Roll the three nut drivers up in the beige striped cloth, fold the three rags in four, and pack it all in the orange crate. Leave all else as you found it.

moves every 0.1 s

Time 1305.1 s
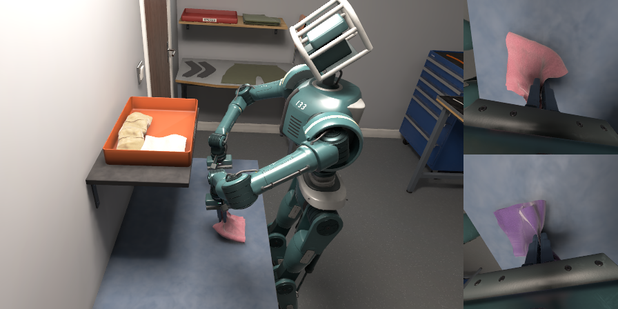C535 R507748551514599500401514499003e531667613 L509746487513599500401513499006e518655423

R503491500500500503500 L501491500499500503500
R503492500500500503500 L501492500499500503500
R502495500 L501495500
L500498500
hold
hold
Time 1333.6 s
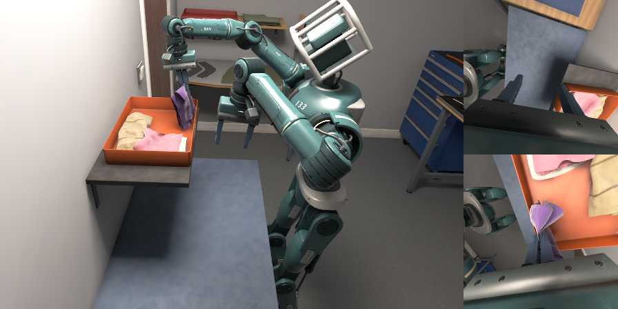C535 R469628526517598500402517499003e524586563 L511630445485599500401485499070e558604387

R491512500500500501500e493509503
R489511500500500502500e492511501
R487511500500500502500
R486512499500500503500
R485513499500500503500
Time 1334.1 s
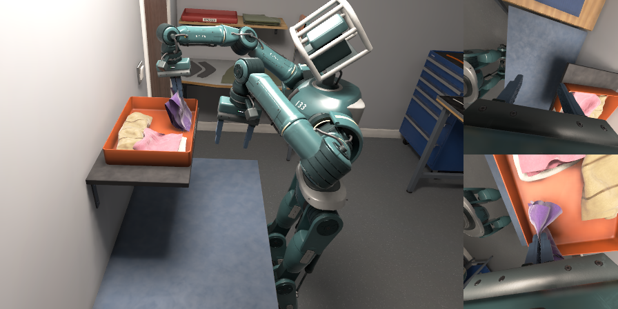C535 R463635525514599500401514499003e520591562 L511630445486599500401486499070e558604387

R485513500500500502500
R485514500500500502500
R486513499500500503500
R488513500500500503500
R490512500500500502500
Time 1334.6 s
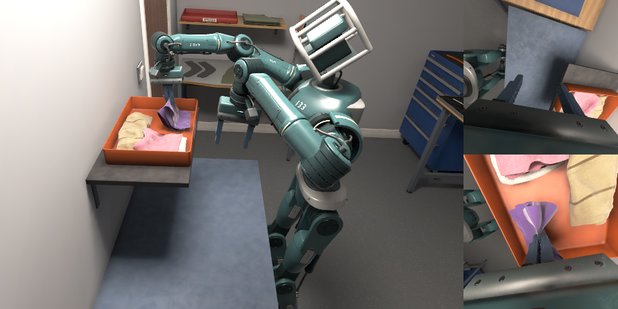C535 R455642525510600500400510499003e517597559 L511630445485599500401485499070e558604387

R493508500
R497503500500500501500
R500500500
hold
hold
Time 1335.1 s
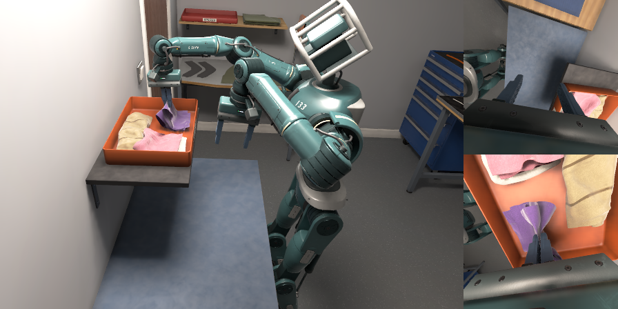C535 R454644525508600500400508499003e516599559 L511630445485599500401485499070e558604387

hold
hold
R496505500500500501500
R491510500
R489513499500500502500
R489513499500500503500
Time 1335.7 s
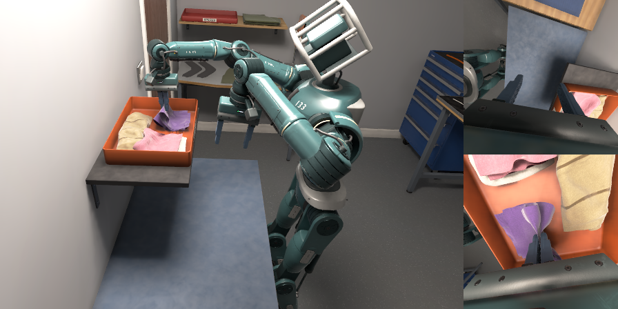C535 R450649525506600500400506499003e515602557 L511630445486599500401486499070e558604387

R490511500500500503500
R492510500500500502500
R493511500500500502500
R494509500500500503500e496504505
R497505500
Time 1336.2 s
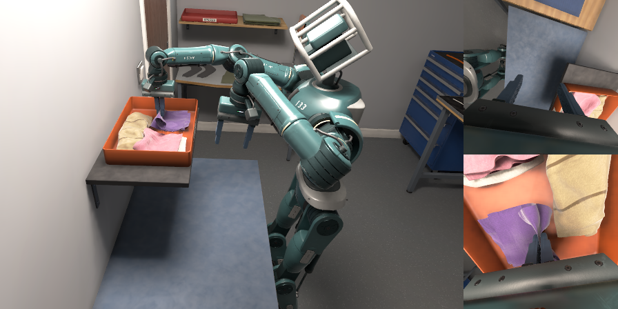C535 R446654525502600500400502499003e513606557 L511630445486599500401485499070e558604387

R499501500
hold
hold
hold
R498501500500507500500
R496503500500514500500
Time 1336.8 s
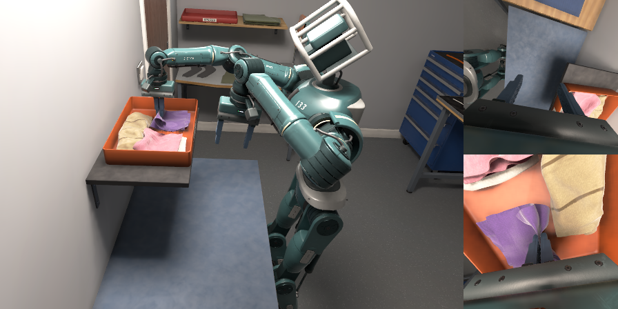C535 R445654525501600500400501507003e513607557 L511630445485599500401485499070e558604387

R496504500500516501500
R496503500500515502500
R497501500500515501500
R498501500500515500500
R498501500500509500500
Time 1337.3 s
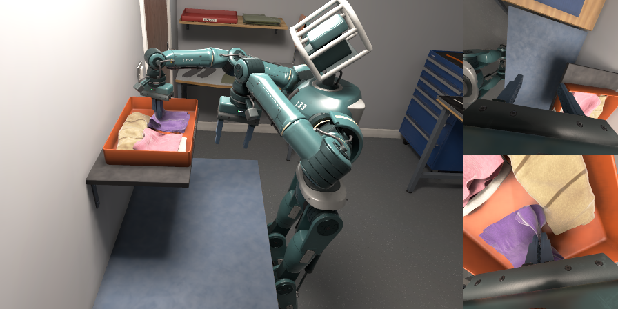C535 R444656525500600500406500534003e513608555 L511630445485599500401485499070e558604387

R499500500500503500500
hold
hold
R500499500500500500525
R499497500500500500531
R497496500500500501500
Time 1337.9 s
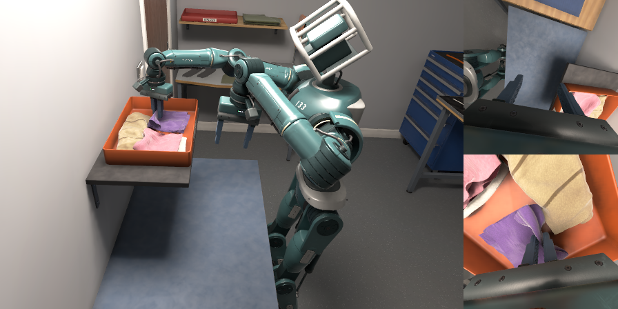C535 R444655525500600500406500535016e512609554 L511630445485599500401485499070e558604387

R496497500500500502500
R496496501500500502500
R496496502500500502500
R497498501500500502500
hold
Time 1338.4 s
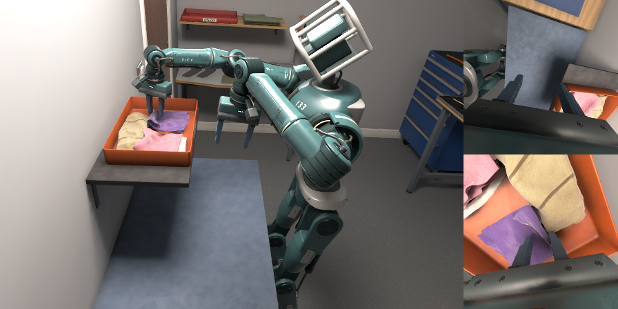C535 R442653526496600500406497535034e513609553 L511630445485599500401485499070e558604387

hold
hold
R503498498500496502500
R505496496501492504503
R507496495501491504500e503485518
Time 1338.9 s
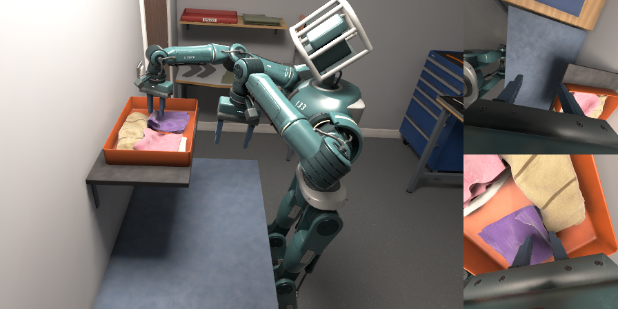C535 R442653525494600500405494531034e514604558 L511630445486599500401486499070e558604387

R507498493501490504500
R505499492501490504500
R505500492501491504500
R505500492501491505500
R505500493501491505503
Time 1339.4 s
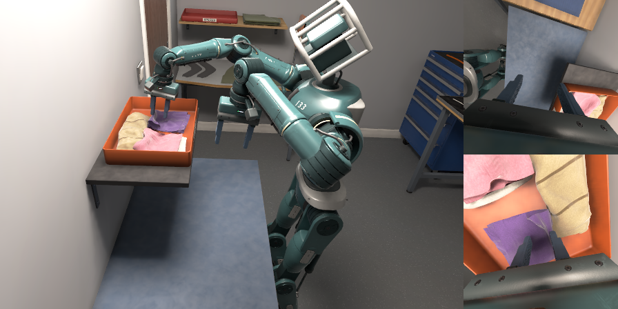C535 R446652521484599501402484511037e516598564 L511630445486599500401486499070e558604387

R504501492501491504500
R504501492501491504500
hold
R501500499500498501500
R500501500
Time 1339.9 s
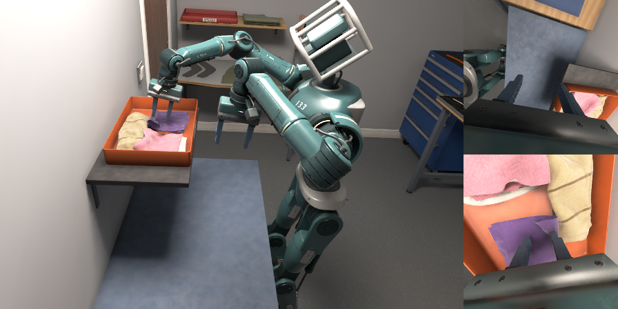C535 R447652518479598500402479499040e517596566 L511630445485599500401485499070e558604387

hold
hold
hold
R504499499500500497468
R508497498500500495460
R509497497500500495500
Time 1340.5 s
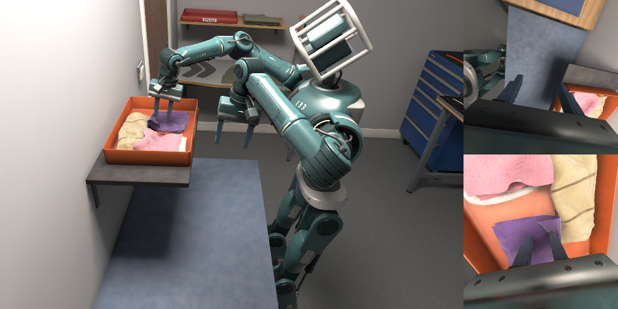C535 R449651517482598499402482499029e517596566 L511630445486599500401485499070e558604387

R509498498500500495500
R509499498500500495500
R509500497500500495500
R509501497500500495500
R508502497500500495500
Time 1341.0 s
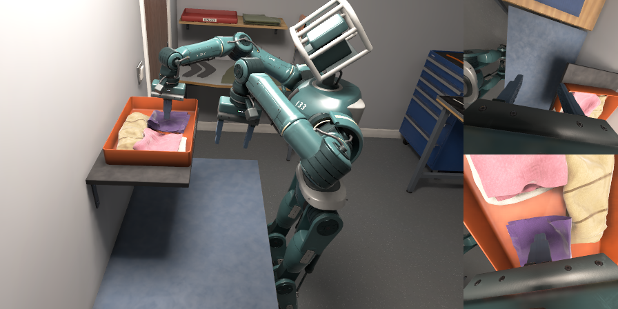C535 R454651516492600499400492499000e516597564 L511630445485599500401485499070e558604387

R505505498
R502509499
R500511501
R500511501
R500510500
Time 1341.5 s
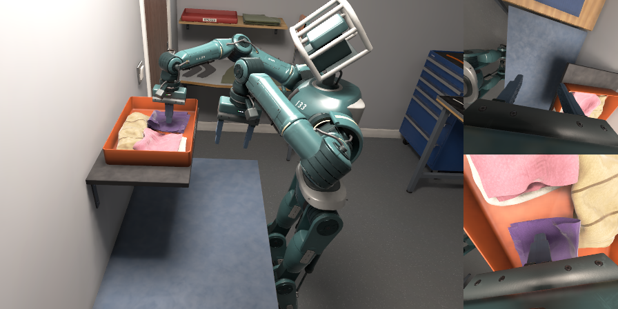C535 R455656515494600500400494499000e516598565 L511630445485599500401485499070e558604387

R500509500
R500505500
hold
R500500500
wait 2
R500501500
R500502500
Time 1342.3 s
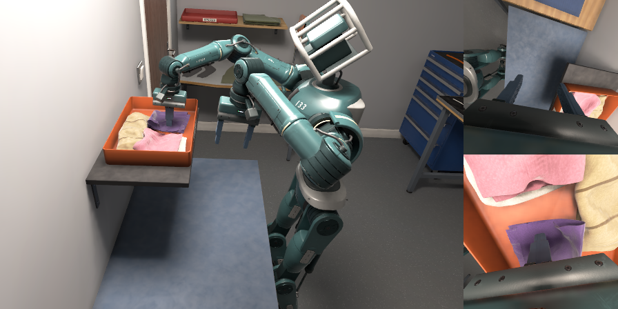C535 R455658515494600499400494499000e515599565 L511630445485599500401485499070e558604387

R500502500
R500502500
R500503500
hold
R500502500
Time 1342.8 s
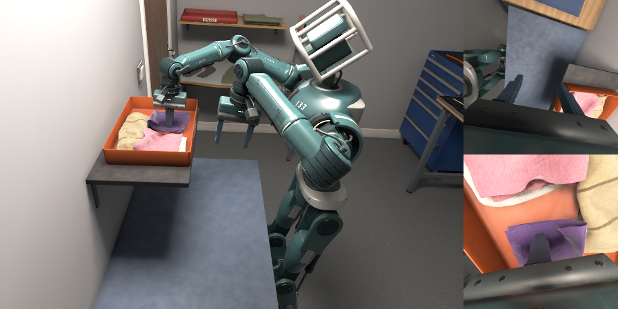C535 R455659515494600500400494499000e515600565 L511630445485599500401485499070e558604387

R500502500
R500503500
R500503500
R500503500
R500500500
hold
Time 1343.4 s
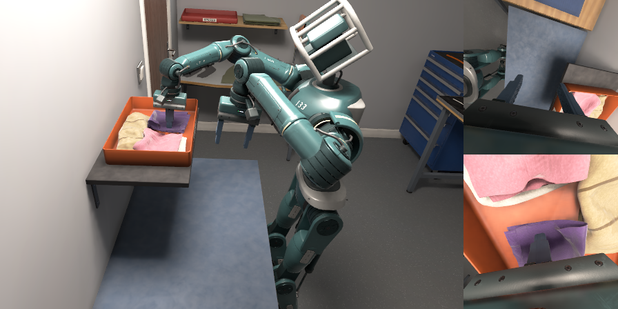C535 R455660515494600499400494499000e515600566 L511630445485599500401485499070e558604387

hold
hold
hold
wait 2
R503501500
R504501500
